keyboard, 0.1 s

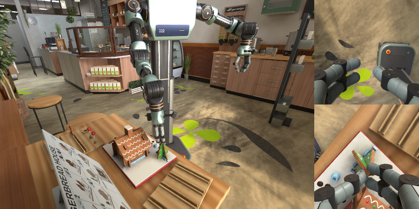R 8 431 558, 11 99 -12, -5 -11 -99, 0, tips 0 -7 145, 12 8 147, -12 4 145. L 527 214 976, 0 100 0, -96 0 -27, 17, tips 0 18 146, 12 -17 147, -12 -17 146. Base. Camera 546, -1 42 91, 100 2 0

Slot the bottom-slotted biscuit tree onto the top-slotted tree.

-
